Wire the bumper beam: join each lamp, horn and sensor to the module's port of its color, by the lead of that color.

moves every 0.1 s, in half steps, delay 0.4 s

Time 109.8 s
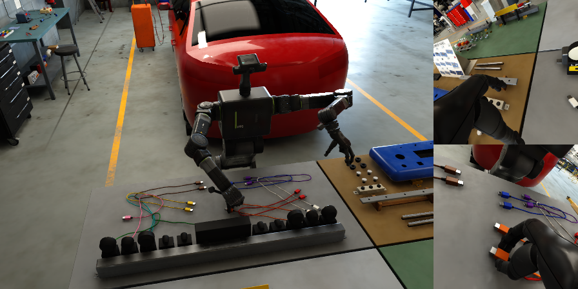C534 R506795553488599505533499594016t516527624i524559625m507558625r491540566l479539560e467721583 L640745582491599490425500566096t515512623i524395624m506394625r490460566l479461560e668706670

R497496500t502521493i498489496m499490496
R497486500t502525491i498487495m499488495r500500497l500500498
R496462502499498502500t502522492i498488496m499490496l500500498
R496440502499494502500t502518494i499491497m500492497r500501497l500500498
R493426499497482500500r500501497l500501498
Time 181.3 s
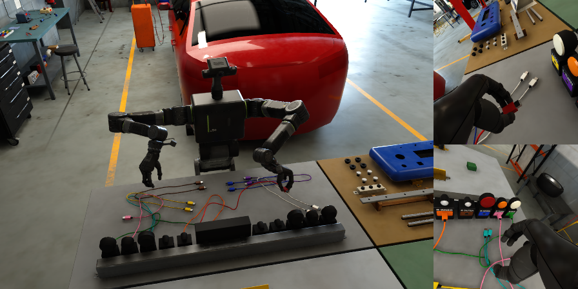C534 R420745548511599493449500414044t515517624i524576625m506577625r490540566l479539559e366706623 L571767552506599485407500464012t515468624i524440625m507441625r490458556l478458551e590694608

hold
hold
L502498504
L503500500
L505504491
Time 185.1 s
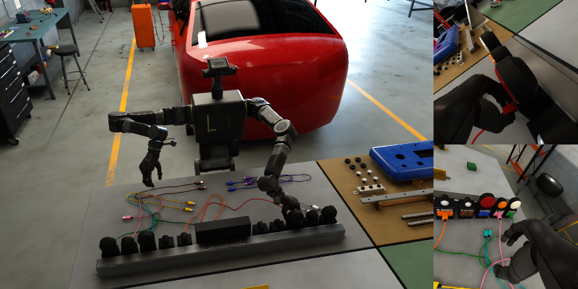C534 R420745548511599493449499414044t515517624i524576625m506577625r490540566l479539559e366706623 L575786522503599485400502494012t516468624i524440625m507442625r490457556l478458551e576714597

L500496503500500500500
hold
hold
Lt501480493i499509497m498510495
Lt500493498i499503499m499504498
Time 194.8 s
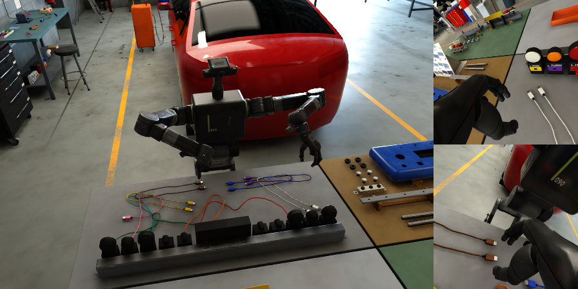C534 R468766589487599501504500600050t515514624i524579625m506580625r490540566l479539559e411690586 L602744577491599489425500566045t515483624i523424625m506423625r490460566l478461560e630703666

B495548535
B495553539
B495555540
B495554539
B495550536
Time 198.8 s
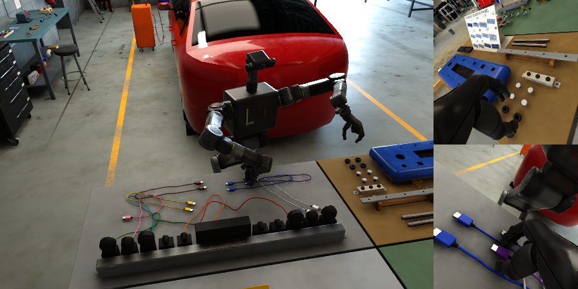C534 R534795602487599499479499598026t515527624i524567626m507567625r490540566l478539560e484709580 L671745625494599487411500545045t515483624i523424625m506423625r490460566l478461560e674703719

Rt501506498i499497498m500500499r500500499l501500499
R497504500t502512497i499496499m500500499r500500497l501500498
R497506500t502515496i499494499m500499499l501500497
R499512502m500498499r500500497
Rt501513496r500500497l501500497
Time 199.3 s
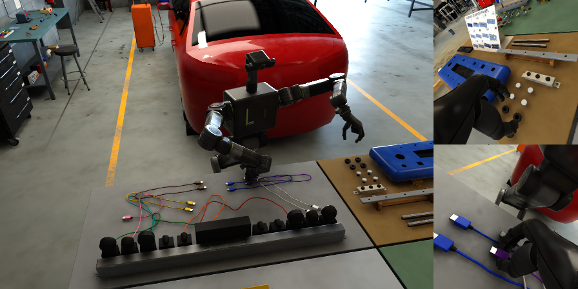C534 R534795603487599499482499598015t514528625i524559626m506559625r490540566l478539560e484708581 L671745625494599487411500545045t515483624i523424625m506423625r490460566l478461560e674703719

R496508502t501512496i499493497m499497499r500500497
R496506502r500500497l500500498
Rt501512497r500500497l500500498
hold
Rm500498500r500501497l500501498
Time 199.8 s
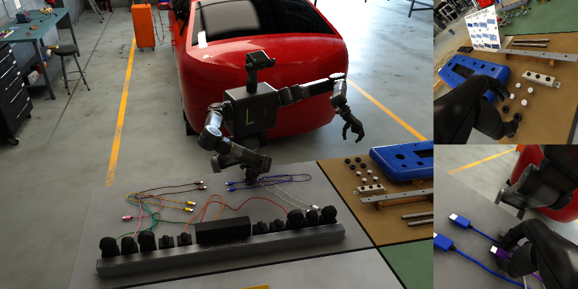C534 R535795603487599499483499598013t515531624i524559626m507558624r490540562l479539556e484709580 L671744625494599487411500545045t515483624i523424625m506423625r490460566l478461560e674703719

hold
Rt502516495i499493498m500497499
R497500500t503525491i498489496m499493496r499502499l500501499
R497488500t503528489i497487495m499492495
R499466502499498502500m499490495l500501499
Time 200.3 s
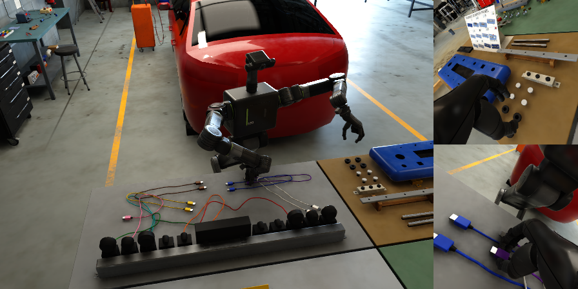C534 R534795603487599499483499598014t515530624i524558625m506558624r490540558l479540553e483709581 L671745625494599487411500545045t515483624i523424625m506423625r490460566l478461560e674703719

R502442501499494502500i497486495r500501499
R504426501499484504500
R510420500498472506500
R518422500497458510500
R523426498494448513500
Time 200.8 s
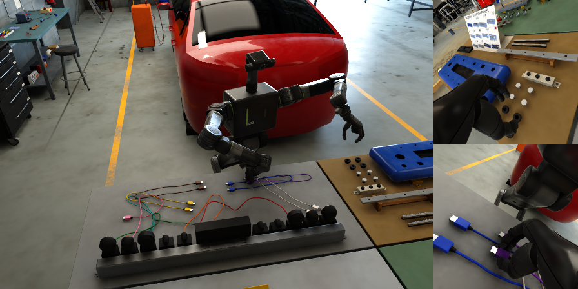C534 R535791603487599498482499598012t514532624i523559625m506559624r490542557l478542551e483705581 L671745625494599487411500545045t515483624i523424625m506423625r490460566l478461560e674703719

R523430498493444512500e575452516
R523430498493444512500e569450521
R520432498491444511500
R520430498488444511500
R518432500488444508500e552434541
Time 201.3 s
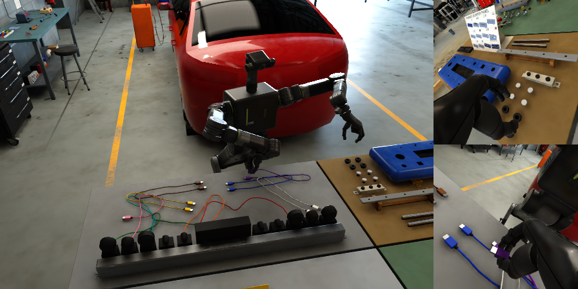C534 R538773602482598491455500589012t514532624i524559626m506559624r490543556l478542551e492696583 L671744625494599487411500545045t515483624i523424625m506423625r490460566l478461560e674703719

R520432501488444508500e549428548
R518430500486444507500e533436545
R518428500485444506500e523432553
R517424498483444504500e512416570
R516420500482446503500e500412578
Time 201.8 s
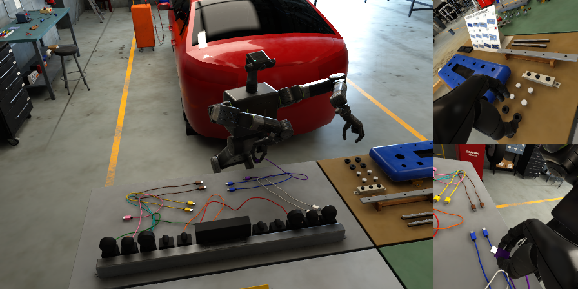C534 R544755601482594473417500555012t514532624i524559626m506559624r490543556l478542551e507682589 L671744625494599487411500545045t515483624i523424625m506423625r490460566l478461560e674703718

R513416500479446501500t504526490m499488494e485416581
R513414500477446499500e470432571
R511412499478446498500e455452551
R511412496478448495500e441466534
R511412493478448492500e431474524
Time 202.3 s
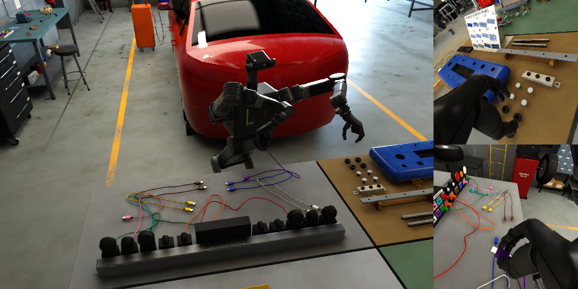C534 R550735600496589454400500508012t514532624i524559626m506559624r490543556l478542551e511662605 L671745625494599488411500545045t515483624i523424625m506423625r490460566l478461560e674703718

R512414495479446491500e422484516
R511414496481446489500e416494508
R512412495482446488500
R512412492484448484500e408522483
R510412490486450483500
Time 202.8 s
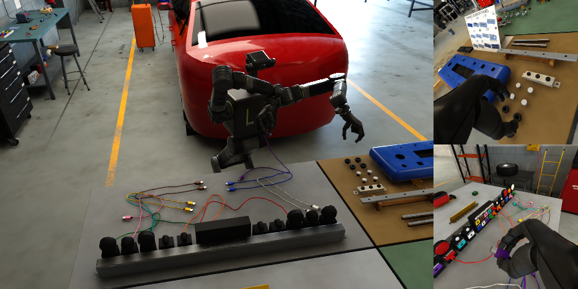C534 R555712599525577442408499460012t515532624i524559626m506559624r490543556l478542551e498650618 L671744625494599487411500545045t515483624i523424625m506423625r490460566l478461560e674703718

R508408491485456480500
R505400494485462477500
R504392495485470474500e450536479
R501386496486476473500
R499384494487478471500
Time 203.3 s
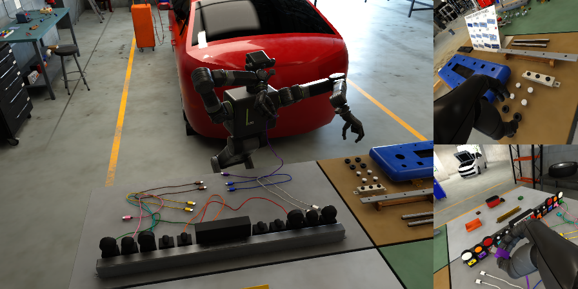C534 R560689598560563451437500423012t514532624i524559626m506559624r490543556l478542551e475653616 L671744626494599487411500545045t515483624i523424625m506423625r490460566l478461560e674703718

R498384496487480471500
R498386496489482473500
R500388497491484477500
R500398497496488483500e502490510
R500404497498494490500e513482513
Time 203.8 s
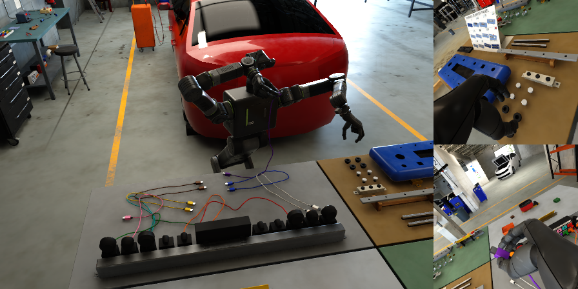C534 R562656597585539465462500408012t514532624i524559626m506559624r490543556l478542551e460661613 L671744625494599487411500545045t515483624i523424625m506423625r490460566l478461560e674703719

R498406499498498493500e530480504
R500412500e540480502
R498414499
R497412497
R496414499500500497500
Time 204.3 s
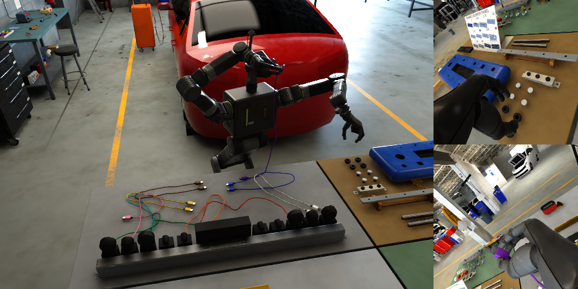C534 R563631597593524472471500404012t514532624i524559626m506559624r490543556l478542551e461660614 L671744625494599487411500545045t515483624i523424625m506423625r490460566l478461560e674703719

R497420500t505526490m499487493
R497440500
R498460499
R497480497
R495492496
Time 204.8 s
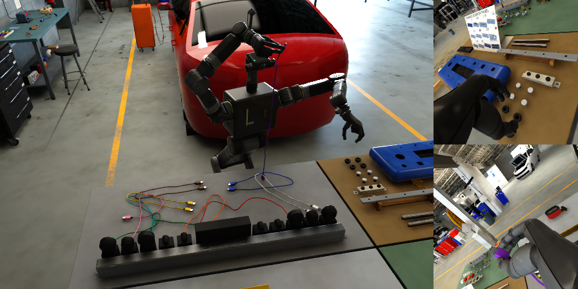C534 R563608597593523473472500404012t514532624i524559626m506559624r490543556l478542551e472653618 L671744625494599487411500545045t515483624i523424625m506423625r490460566l478461560e674703719

R495498496498500499500
hold
hold
R498500499
hold
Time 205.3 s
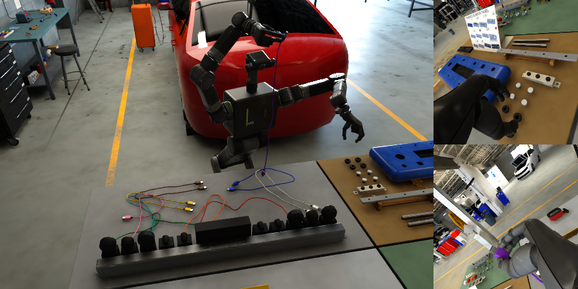C534 R563599597593522472472500404012t515531624i524559626m506558624r490543556l478542551e477649621 L671744625494599487411500545045t515483624i523424625m506423625r490460566l478461560e674703719

R500500497
hold
R497500497
hold
hold
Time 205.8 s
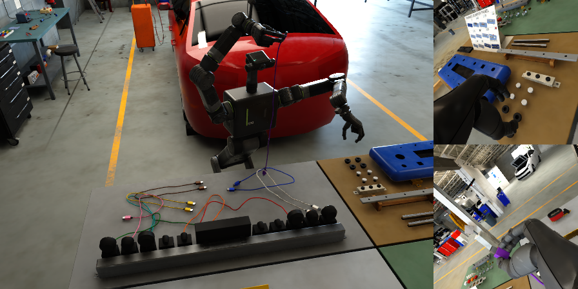C534 R563599597594522472472499404012t515531624i524559626m506558624r490543556l478542551e476649621 L671744625494599487411500545045t515483624i523424625m506423625r490460566l478461560e674703719

hold
hold
R494508498
R491522498
R485540496
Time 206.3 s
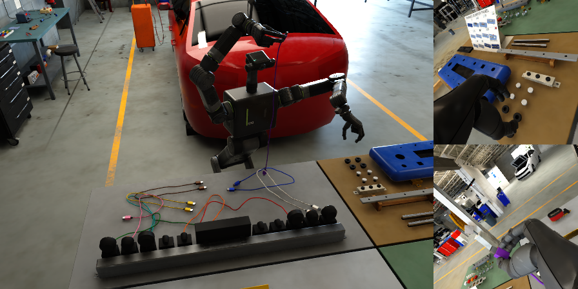C534 R563599597594522472472499404012t515531624i524559626m506558624r490543556l478542551e476649621 L671744625494599487411500545045t515483624i523424625m506423625r490460566l478461560e674703719

R481554495
R473564495
R464568496502500501500
R450570498503500505500
R437570497504500508500
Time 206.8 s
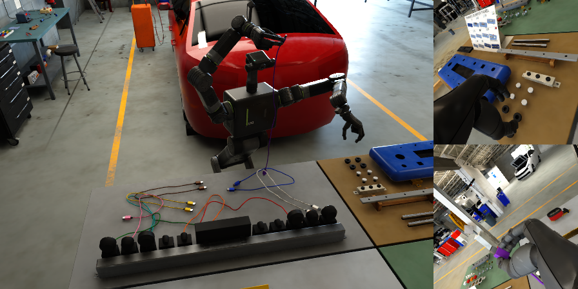C534 R562603597594522472472499404012t515531624i524559626m506558624r490543556l478542551e473652619 L671744626494599487411500545045t515483624i523424625m506423625r490460566l478461560e674703719

R426572496502500510500e424550494
R424572494502500510500t503526491
R423572496502500510500
R423572496504500508500
R426570496504500508500
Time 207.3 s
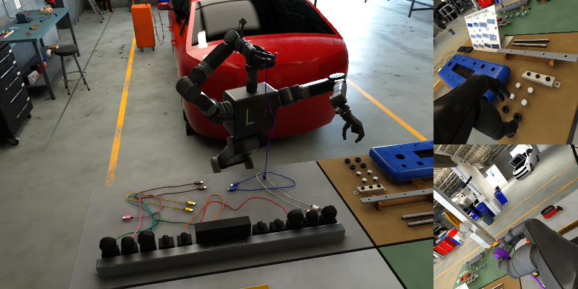C534 R551622596593524472471500404012t515531624i524559626m506558624r490543556l478542551e458662613 L671744625494599487411500545045t515483624i523424625m506423625r490460566l478461560e674703719

R427570494502500510500
R429570495502498510500
R433564496504498508500
R449548496502500507500
R468530497
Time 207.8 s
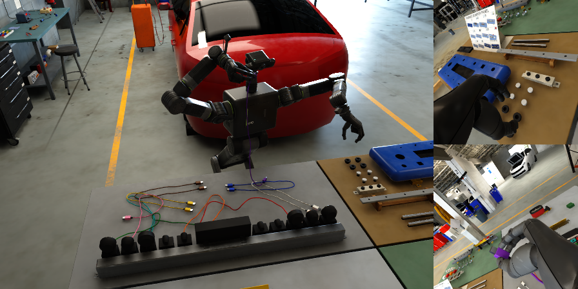C534 R532641596591531473471499404012t515531624i524559626m506558624r490543556l478542551e440678614 L671744625494599487411500545045t515483624i523424625m506423625r490460566l478461560e674703719

R487514497502500504500
hold
hold
hold
hold
